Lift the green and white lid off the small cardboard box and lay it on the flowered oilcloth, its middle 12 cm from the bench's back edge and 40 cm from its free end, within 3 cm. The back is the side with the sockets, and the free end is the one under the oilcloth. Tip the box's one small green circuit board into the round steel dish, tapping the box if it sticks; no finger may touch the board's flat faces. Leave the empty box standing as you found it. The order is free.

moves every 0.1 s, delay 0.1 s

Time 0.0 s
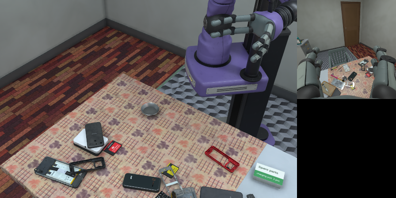C542 R554614436416507446446505584126t518426647i518574647m482574647r482426647e575579541

hold
R501504499498499494500t500506500i500494500m500494500r500506500
R501511498495499483500t500512500i500489500m500489500r500511500
R501516498493499474500i500489500m500489500r500511500
R502520497491499469500t500509499i500489499m500489499r500511499
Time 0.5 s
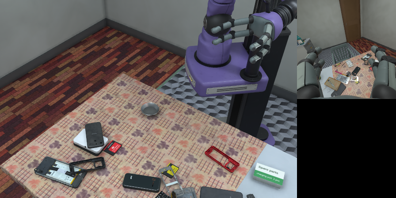C542 R555618435419518444447519583115t518435647i518566647m482566647r482434647e575579542

R503522496490501467500t500506500i500489500m500489500r500511500
R503524496490503466500t500505500i500489500m500489500r500511500
R503525496490505466500t500506500i500488500m500488500r500512500
R504525496490507466500t500507500i500490500m500490500r500510500
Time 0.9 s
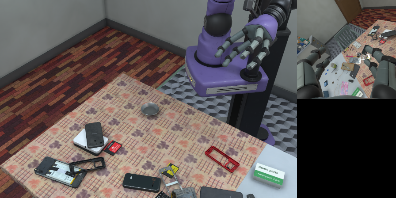C542 R556629433434546441468554578094t518443647i518553647m482553647r482447647e573578546

R505526496491509466500t500508500i500496500m500496500r500504500
R505527497491511467500t500508500i500497500m500497500r500503500
R505527497492512468500t500498500i500498500m500498500r500502500
R506528496493514468500t500506500i500483498m500483498r500517498
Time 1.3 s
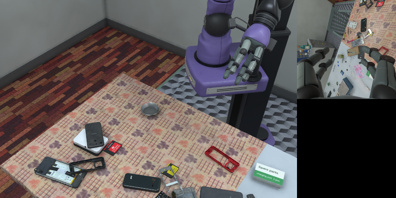C542 R559641431454566441513571570078t518452647i518546647m482546647r482454647e572578547

R508528496494515468500t500501500i500499500m500499500r500501500
R508527496494517469500t500505500i500497500m500497500r500503500
R509527497496518470500i500508501m500508501r500492501
R510527496497519471500
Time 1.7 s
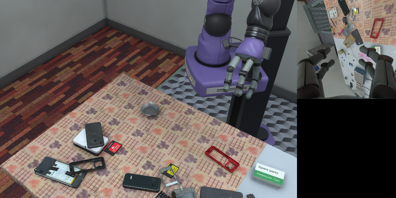C542 R563654430474578442561559553070t518454647i518540647m482540647r482460647e571578545

R511527496498521471500i500504500m500504500r500496500
R512527496499522472500
R512525495501522473500
R512525495502523473500
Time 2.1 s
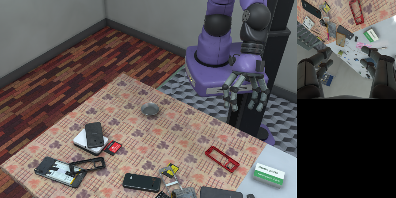C542 R569666428491584446593526526073t518455647i518544647m482544647r482456647e569579539

R512524494503524474500
R513523494505524475500e498506480
R513522494506524475500
R513521494507525475500
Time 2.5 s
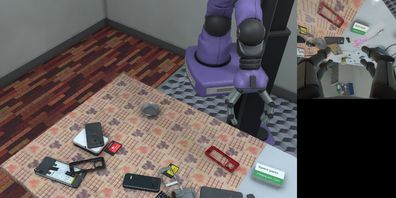C542 R574677425506587451599487489074t518455647i518545647m482545647r482455647e567582530

R511521493509525476500
R512521492510525477500
R511520492510525477500
R510519492511524477500
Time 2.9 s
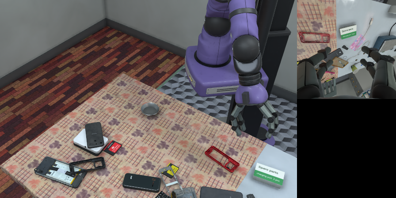C542 R580686422521588458576458450074t518455647i518545647m482545647r482455647e565586520

R509518491512524477500
R509518491514524477500
R508518491514523477500
R508518490514522477500e489517477
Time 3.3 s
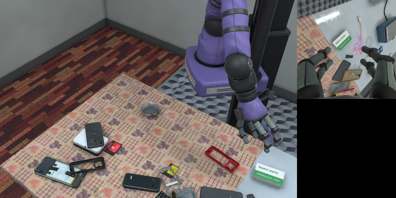C542 R585694418537586464534452419074t518455647i518545647m482545647r482455647e560592510

R507518491515522477500
R507518491516522477500
R505518490516521477500
R505519490516520477500
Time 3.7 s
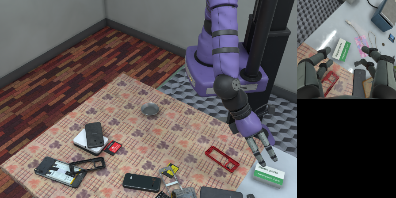C542 R588702414555578468489469406074t518455647i518545647m482545647r482455647e555600500

R504517492515518478500
R504514493513516481500
R504509496509510488500
R502504499
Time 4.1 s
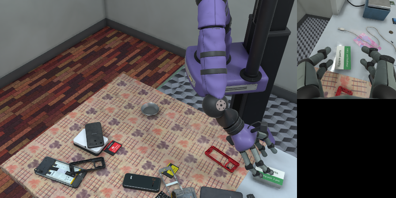C542 R591709410568566468459498409074t518455647i518545647m482545647r482455647e547610492

R500500500500501499500
hold
R500500500
R507501500i500499500m500499500r500501500
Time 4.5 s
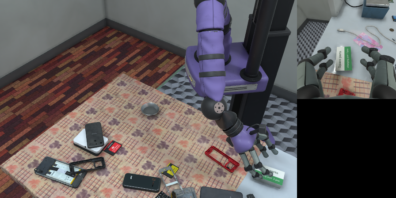C542 R591709410569564467457500410074t518455647i518545647m482545647r482455647e546612491

R517502500t500505500i500493500m500493500r500507500
R519510500t500503500i500497500m500497500r500503500
R512520500i500497500m500497500r500503500
R505524499t500506499i500492499m500492499r500509499
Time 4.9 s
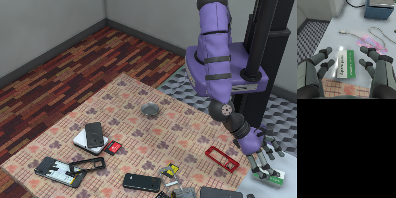C542 R597713410569565467457500410067t518458647i518541647m482541647r482459647e547613490

R502521499t500501500i500499500m500499500r500501500e499514490
R501515500i500501500m500501500r500499500
hold
hold
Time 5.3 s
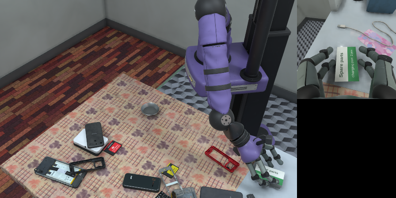C542 R598721410569564467457500410063t518460647i518539647m482539647r482461647e546618486

Rt500501500i500499500m500499500r500501500
Rt500505500i500495500m500495500r500505500
hold
Rt500505500i500495500m500495500r500505500
Rt500505500i500495500m500495500r500505500
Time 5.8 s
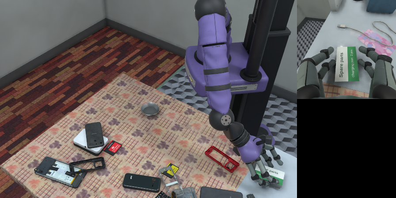C542 R598721410569565467457500410058t518463647i518537647m482537647r482463647e546618485

Rt500501500i500498500m500498500r500502500
Rt500504499i500494499m500493499r500507499
Rt500506498i500490498m500488498r500512498
Rt500508498i500488497m500486497r500514497
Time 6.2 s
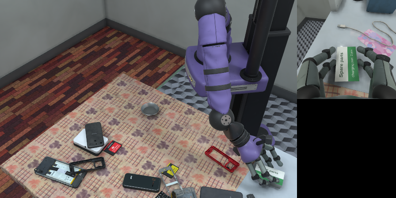C542 R598721410569565467457500410050t518467647i518533647m482535647r482465647e546618486

Ri500491498
Ri500496499
R500496500t500496501i500508502m500497500r500503500
R500489500t500495502m500496500r500504500
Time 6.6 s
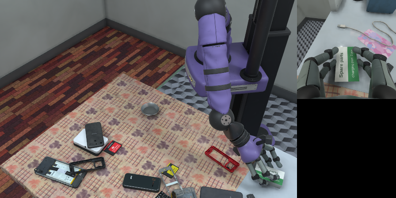C542 R598721410569565467457500410032t518474645i518522644m482534646r482466646e546618486

R499484502i500508502
R496481504m500494500r500506500
R495485504
R497493502m500493499r500507499
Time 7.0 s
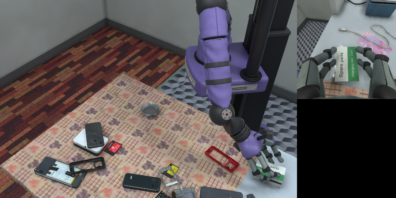C542 R597715411569564467457500410045t518469647i518530646m482534647r482466647e547614489

Rm500492499
Rr500508499
Rm500491499r500509499
R494497506500501500500
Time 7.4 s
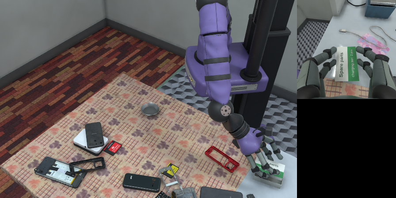C542 R596713411569565467457500410045t518469647i518530646m482534647r482466647e547613490

R484493514500503500500m500490498r500510498
R473490523501505501500
R466490529501507501500m500489498r500511498
R462491532501509501500m500488498
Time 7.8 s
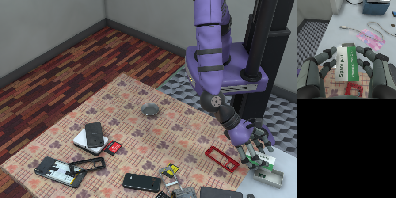C542 R588710419566565464452500412045t518469647i518530646m482534647r482466647e544608495

R460493534501510501500r500512498e490479530
R460496534501510501500r500512497e492481528
R459499534501511501500m500487497r500513497e492485527
R459501534502511501500e492487526
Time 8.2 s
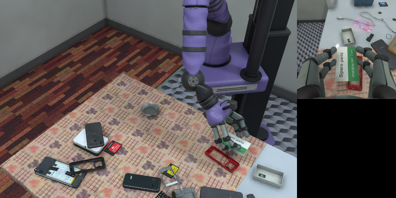C542 R570707433559567454439500421045t518469647i518530646m482534647r482467647e539599508

R460502534502511501500m500486497r500513497
R460502534501510502500m500485497r500514497
R460503534501509502500
R460506534501509501500r500515497
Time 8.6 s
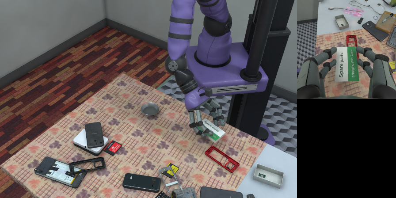C542 R551708449549569446426500432045t518469647i518530646m482534647r482467647e535593520

R461510533501508501500m500484497
R467517528501505500500m500484496r500516497
R474525522m500483496
R483526514r500517496
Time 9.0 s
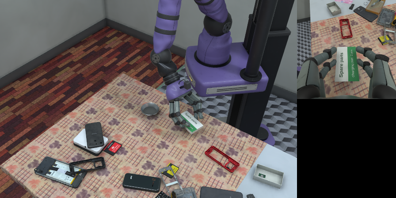C542 R536714462543569442420500440045t518469647i518530646m482533647r482467647e529594526

R491522507t500499500i500502500r500516496
R497514503t500493500i500507500m500489497r500510497
R499507501t500488500i500513500m500496498r500504498
R500502500500500501500t500488500m500499499r500501499
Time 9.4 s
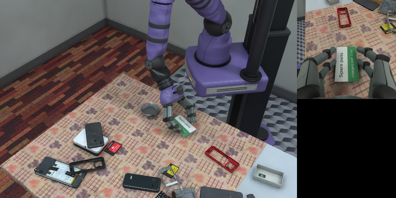C542 R532723465543569443420500440052t518466647i518534646m482533646r482466646e520600524

Rt500493500m500501499r500500499
Rm500502500r500498500
Rm500503500r500497500
Rm500505500r500495500
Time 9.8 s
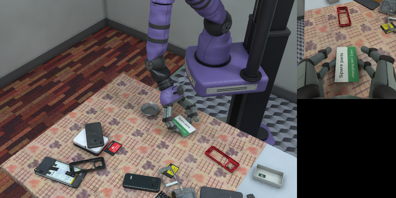C542 R532723465543570443420500440071t518457647i518543646m482536646r482464646e520601524

Rm500507501r500494501
Rm500506501r500494501
Rm500505501
hold
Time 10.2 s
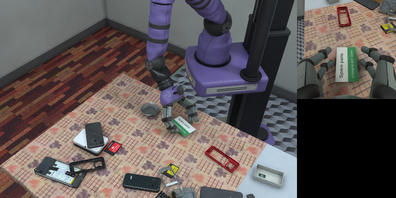C542 R532723465543570443420500440071t518457647i518543646m482542647r482458647e520601524

R501490499
R503476498r500499500
R512468491500498499500
R522468480499495499500
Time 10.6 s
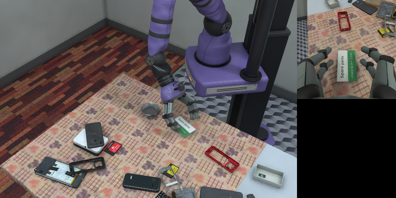C542 R533716464543570443420500440071t518457647i518543646m482544647r482457647e523597526

R531477472499492499500
R536489467498490498500
R539498465498489497500e506509475
R540500464498489497500
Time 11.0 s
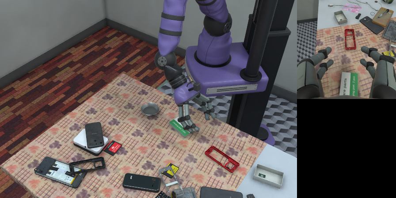C542 R547708451552567448429500430071t518457647i518543646m482544647r482456647e532593524

R540499464498489497500
R539499464497488497500
R539501465497488497500
R539502465498489497500
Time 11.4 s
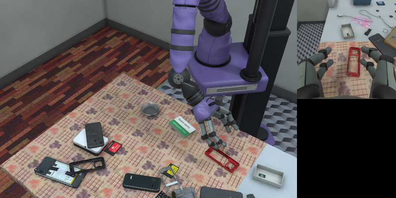C542 R565708435564563456443501418071t518457647i518543646m482544647r482456647e534599511

R539504465498490498500
R538508465498491498500
R533509470498494498500
R526510476499497499500
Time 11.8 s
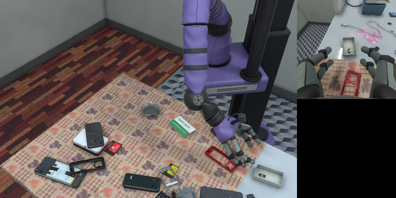C542 R582711420572560465456501410071t518457647i518543646m482544647r482456647e537609498

R517506485499499500500
R507503494
hold
hold
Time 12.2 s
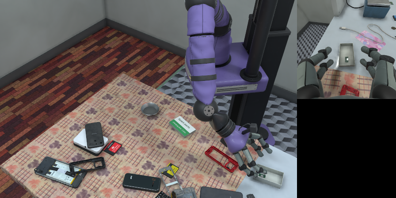C542 R588713414573559466457500409071t518457647i518543646m482544647r482456647e539614492

R501501500i500499501r500501500e504500498
R505508498t500505500i500496501m500496500r500505500
R510516495i500496500
R509519495m500495500
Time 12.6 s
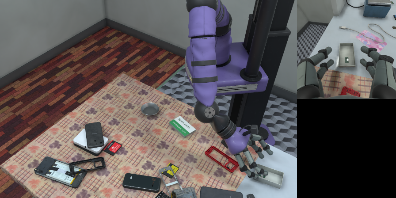C542 R590716414573559466457500410067t518459647i518542647m482543647r482459647e540615490

R506517497t500503499i500495499m500495499r500505499
R504511499t500500499i500499500m500498500r500501500
hold
Rt500499500m500501500
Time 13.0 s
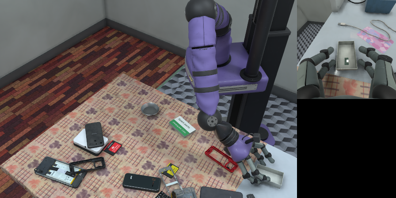C542 R592722412573559466457500410060t518462646i518538646m482538647r482463646e540620487

Rt500503501i500497500m500497500r500503500
Rt500505501i500495500m500495500r500505500
Rr500505500
Rt500505500i500495500m500495500r500505500
Rt500505500i500495500m500495500r500505500
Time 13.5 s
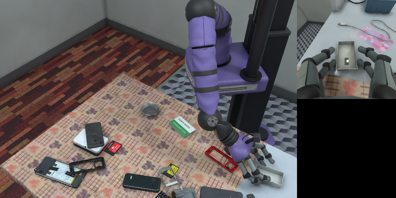C542 R592722413573559466457500410054t518465647i518535647m482535647r482465647e540620487

Rt500503499m500496499r500504499
Rt500505498i500492498m500491498r500508498
Rt500507498i500489497m500486497r500513497
Ri500490497r500514497
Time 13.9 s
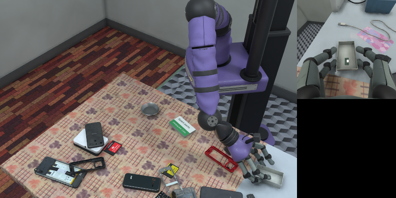C542 R592722413573559466457500410044t518470646i518530646m482533647r482468646e540620487

hold
R500498500t500496501i500507502m500497500r500503500
R500493500t500495502
R499487501
